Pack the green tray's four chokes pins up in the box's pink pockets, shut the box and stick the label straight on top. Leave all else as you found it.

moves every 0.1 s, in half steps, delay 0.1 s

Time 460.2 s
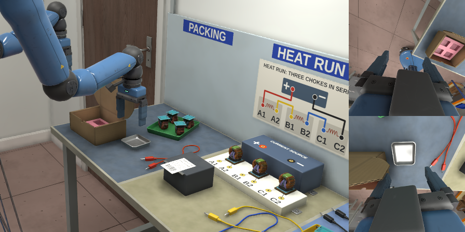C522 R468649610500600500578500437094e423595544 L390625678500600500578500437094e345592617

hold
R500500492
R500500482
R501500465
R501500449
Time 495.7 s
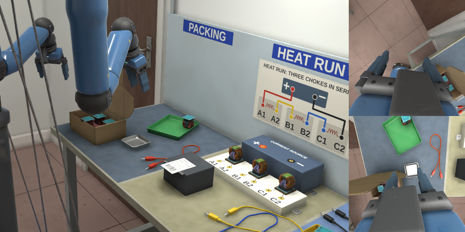C522 R480622625524594525568502427054e449601542 L382635685505594534599500486094e355601593

R576540559500494498500
R570548560500494498500
R566552559500492498500
R564554558500492498500
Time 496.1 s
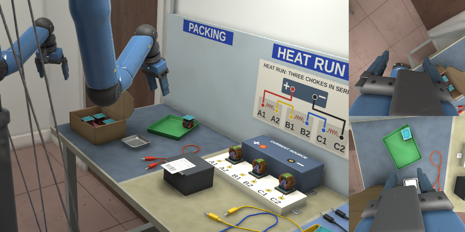C522 R496631638523594525571501430054e456599553 L382635685505594534599500486094e355601593

R564556558500492498500
R564558558500492498500
R565556555500492498500
R562552550500492500500
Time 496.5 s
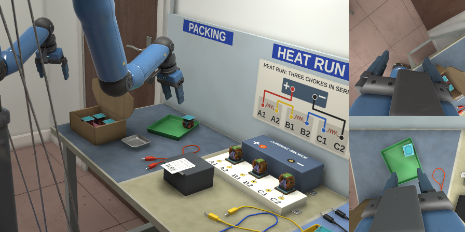C522 R511644650523594526576500434054e464593565 L382635685505594534599500486094e355601592

R554544543500492500500
R539532530502494500500
R525520521502496500500
R512510510
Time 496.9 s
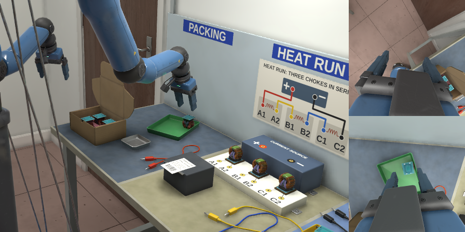C522 R521653658521594527579500438054e471587573 L382635686505594534599500486094e355601593

hold
hold
hold
hold
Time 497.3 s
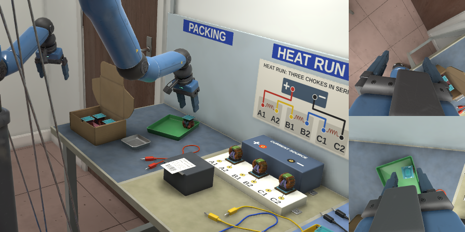C522 R522653659521594527579500439054e471587574 L382635685505594534599500486094e355601593

hold
R500514500
R500530500
R500536500
R500536500
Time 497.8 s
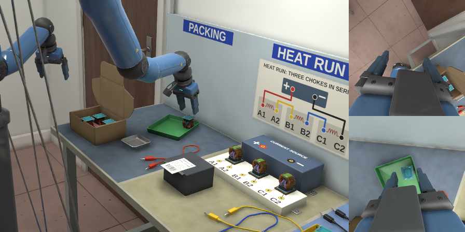C522 R522657659521594527579500439054e472586575 L382635685505594534599500486094e355601593

R500534500
R500528500
R500514500
R498504498500502500500
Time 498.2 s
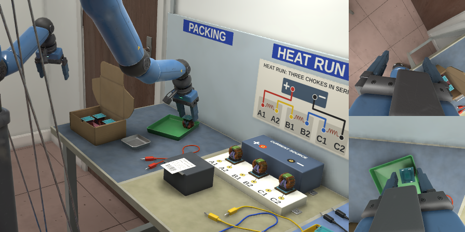C522 R522664659521594527579500439054e473584577 L382635685505594534599500486094e355601593

hold
R500500498500500500494
hold
hold
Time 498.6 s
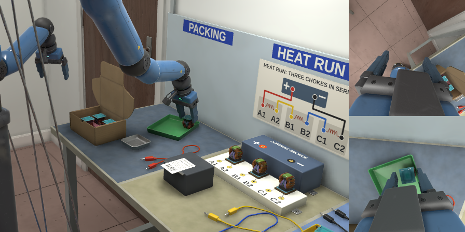C522 R522664659521594527579500438054e473584577 L382635685505594534599500486094e355601593

hold
R500498500500500500494
hold
R500500500500500500494
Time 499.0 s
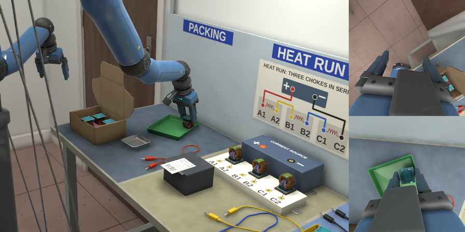C522 R522664659521594527579500438042e473584577 L382635685505594534599500486094e355601593

hold
R500500500500500500494
hold
hold
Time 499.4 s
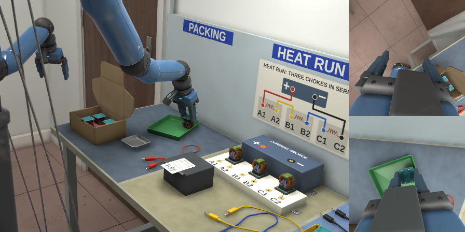C522 R522664659521594527579500438037e473584577 L382635685505594534599500486094e355601593

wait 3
R500502498
hold
hold
R500486498
R498470498
R497458497
R489454486500502500500
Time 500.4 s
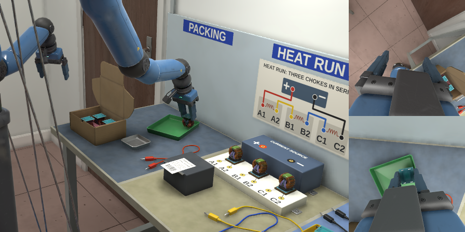C522 R522660659521594527579500438037e471586574 L382635686505594534599500486094e355601593

R472464465498504500500
R458474446498504498500
R445480428498506498500
R439480419498508500500
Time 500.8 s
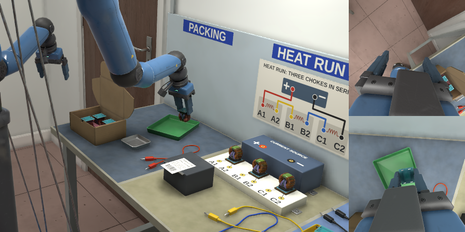C522 R515653650522594525577499436037e463595562 L382635686505594534599500486094e355601593

R436480414496508501500
R436480414496506501500
R435484416496506501500
R435484416496506501500
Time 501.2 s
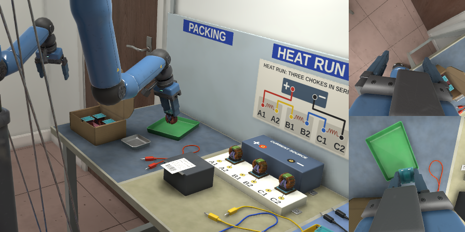C522 R501649631523595522573498432037e453601544 L382635685505594534599500486094e355601593

R430484421496506501500
R423484427496506501500
R415482439496504499500
R408480454
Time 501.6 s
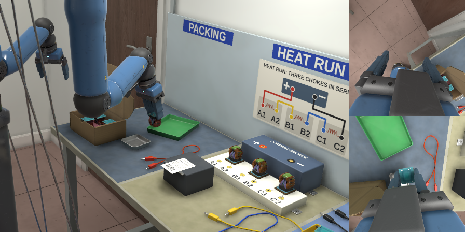C522 R485645614524595519570496429037e445602527 L382635685505594534599500486094e355601593

R401480477500504500500
R398482502502504502500
R399488526504502501500
R403494546506502501500
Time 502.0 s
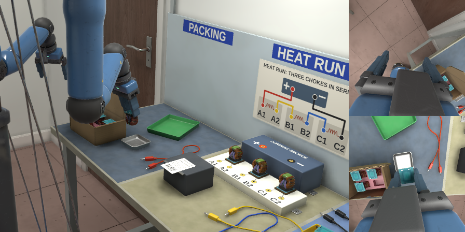C522 R464641611525595519569496427037e446602522 L382635685505594534599500486094e355601593

R408504559507504503500
R414512564507504503500
R421526558504502501500
R433536547502502500500
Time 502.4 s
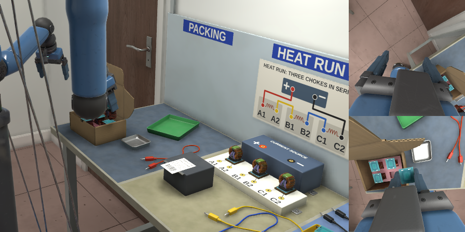C522 R445642623525594522567500425037e445602534 L382635685505594534599500486094e355601593

R452532533502502500500
R469524519
R485514507
hold
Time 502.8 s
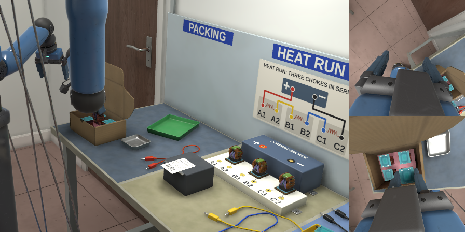C522 R435649629526594522566500425037e443602539 L382635686505594534599500486094e355601593

hold
hold
R500512500
R500526500
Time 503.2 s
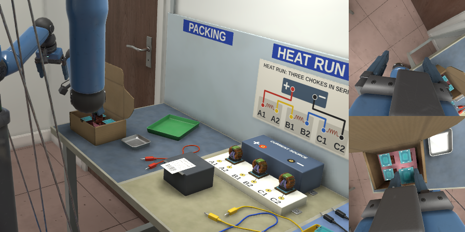C522 R435649629526594523566500425037e443602539 L382635685505594534599500486094e355601593

R500538500
R500544500
R500540500
R500532500
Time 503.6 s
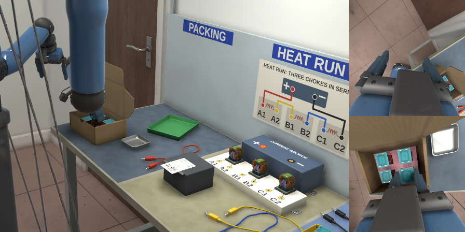C522 R435658629526594523566500425037e443602539 L382635685505594534599500486094e355601593

R500526500
R500520498500500500511
R500510500
hold
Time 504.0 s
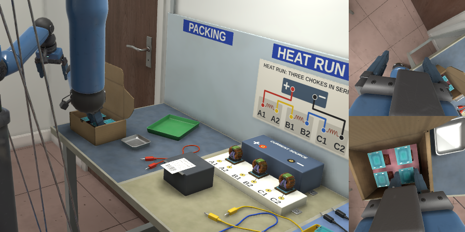C522 R435664629526594523566500425037e443602539 L382635685505594534599500486094e355601593

hold
hold
hold
R498488498
R498476498
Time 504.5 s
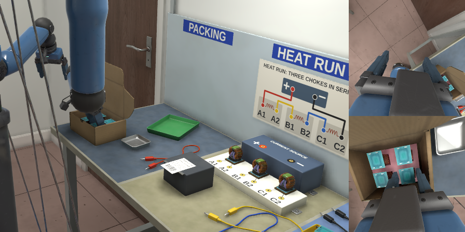C522 R435664629526594523566500425048e443602539 L382635685505594534599500486094e355601593

R500460498
R500448498
R497442497
R495442497
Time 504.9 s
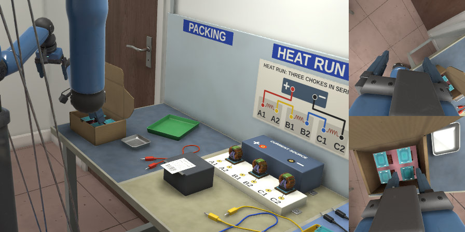C522 R435654629526594523566500425048e443602539 L382635685505594534599500486094e355601593

R497454497
R498470498
R500484500
R500494500
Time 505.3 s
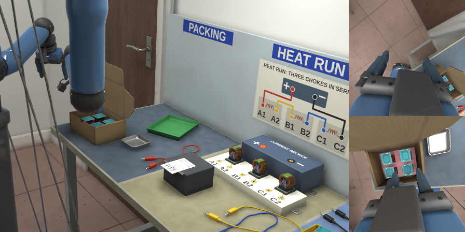C522 R434645628526594523566500425048e443602539 L382635685505594534599500486094e355601593

hold
hold
B500501498
B498506493
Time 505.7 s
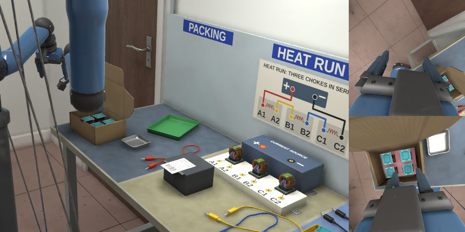C522 R434645628526594523566500425048e443602539 L382635685505594534599500486094e355601593

B495512486
B492519479
B490525473
B489531467
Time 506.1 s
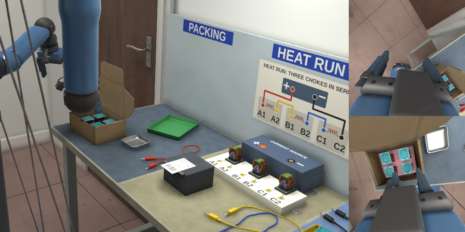C522 R432645626527594521561500421048e435602537 L384635687507594533598500480094e350601596

B487535461
B486539456
B485542453
B485544451
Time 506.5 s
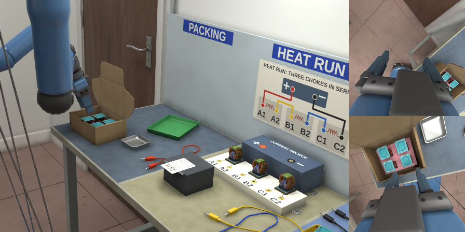C522 R425645623530594517550500414048e417602534 L385635689511594532595500467094e340601603

B484544449
B484545449
B484545450
B485543451
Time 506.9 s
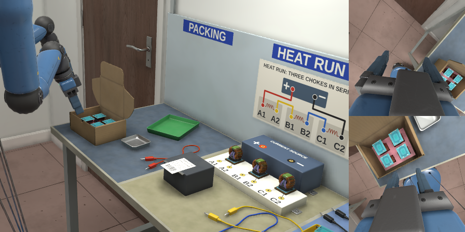C522 R417645620532594513536500407048e395602534 L388635692516594530588500453094e331601614

B486540454
B487536459
B488532464
B489527469
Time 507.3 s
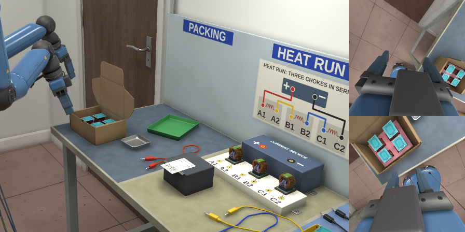C522 R410645619533594508524500403048e377602536 L390635694520594528582500442094e324601623

B491522475
B494516481
B496510489
hold
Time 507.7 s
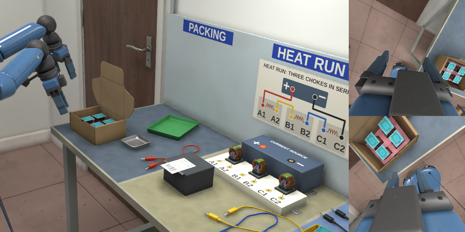C522 R407645618534594506518500402048e369602537 L391635694522594526578500437094e321601628

hold
hold
hold
hold
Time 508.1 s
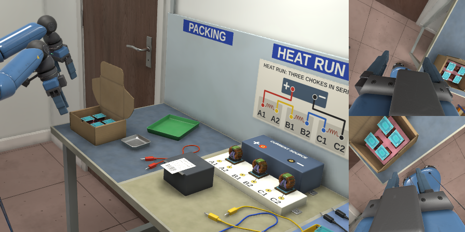C522 R408645618534594506518500402048e369602537 L392635694521594527578500437094e321601628

hold
R513496503500488500494 L507498494487492497460
R531490503502472502500 L521496485474484495460
R550486503503456503500 L532494479464476494460
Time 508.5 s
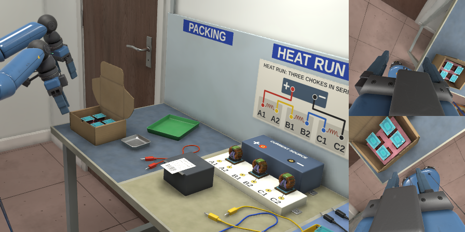C522 R410644619533594510528501404048e370602537 L394635693522596519581493442093e323601631

R564484502505444503500 L537492472455472491500
R570480503507440503500 L537490472449470493460
R568478502508438500494 L537486472450470495466
R566478502510436498500 L537484472450470495500
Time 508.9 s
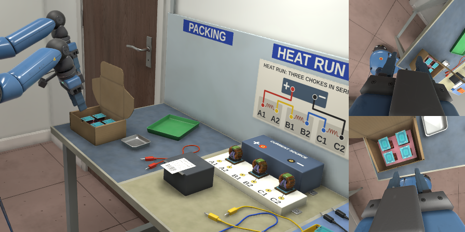C522 R425640619522594527566506425036e372602536 L402633686526596489591472469054e331598639

R566478502511436495494 L537482472450472495500
R566478500513438493500 L537480472450472495500
R565480496513438493500 L537480472450472497500
R562478495514438491500 L537478473449472499500
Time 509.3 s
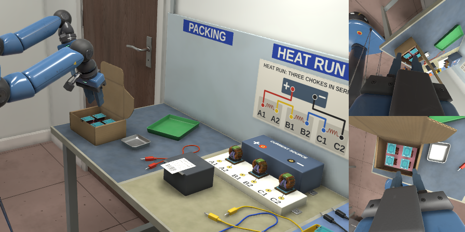C522 R439635619508590543593508465030e379601539 L410629680535585461593463502030e336595646

R560478493516440490500 L536476476449472499500
R558480492518440490500 L534474476449472499500
R555480490518440490497 L536474476449474499500
R553480490520440488500 L536472478449474499500
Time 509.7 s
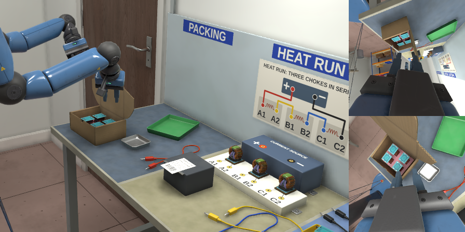C522 R452631617491583555599503511030e391598543 L418623675545565439589471535030e339592651

R553482490522442487500 L537472480449474501500
R552488493524442489500 L535472482447476501500
R550492493524444487500 L533472485449476501500
R542496495520452488500 L530474487457480501500
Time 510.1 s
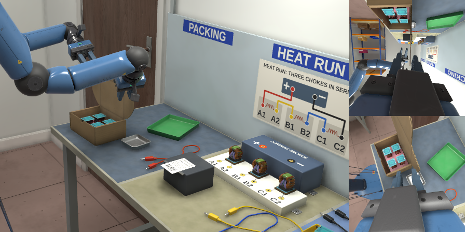C522 R464628616473574562585488552027e407591546 L426617671558539428580491559030e340591653

R533500499514464491500 L522480489466486501500
R516500501509480494500 L511488494480492500500
hold
hold
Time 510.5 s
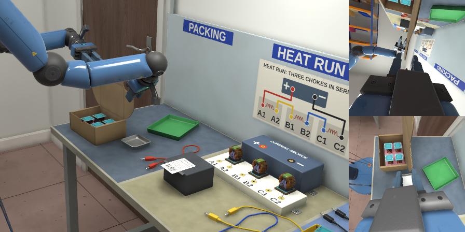C522 R468628616465571562574481564027e415586548 L429614669562527427576502565030e340591652

hold
hold
hold
hold
